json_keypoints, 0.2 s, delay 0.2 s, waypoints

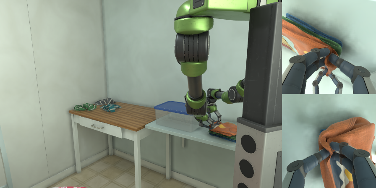R 640 -390 849, -34 -27 -90, -80 -41 43, 0, tips 0 -6 141, 12 9 145, -12 9 145. L 568 -270 851, -3 -67 -75, 80 43 -42, 0, tips 0 7 143, 12 -7 145, -12 -9 146. Base. Camera -607 680 1400, 92 -33 -20, -34 -94 -2
{"right": {"points": [681.1, -357.8, 956.5, 647.9, -386.0, 844.2, 631.9, -394.3, 852.8], "thumb": [0.0, -6.4, 141.0], "index": [11.5, 9.2, 145.0], "middle": [-11.5, 9.0, 144.9]}, "left": {"points": [571.3, -189.7, 940.3, 575.8, -265.2, 846.6, 559.8, -273.9, 855.0], "thumb": [0.0, 7.1, 142.8], "index": [11.5, -7.2, 144.8], "middle": [-11.5, -8.9, 145.9]}, "base": [0.0, 0.0, 0.000]}

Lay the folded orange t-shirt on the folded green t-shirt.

{"right": {"points": [686.5, -355.5, 956.4, 665.9, -376.9, 837.3, 624.2, -398.5, 859.8], "thumb": [0.0, -27.2, 146.0], "index": [11.5, 24.0, 146.7], "middle": [-11.5, 24.4, 146.3]}, "left": {"points": [577.1, -185.5, 940.3, 593.0, -254.7, 840.6, 554.2, -275.8, 860.9], "thumb": [0.0, 24.0, 146.0], "index": [11.5, -21.5, 146.5], "middle": [-11.5, -21.9, 146.9]}, "base": [-0.2, -0.6, 0.000]}
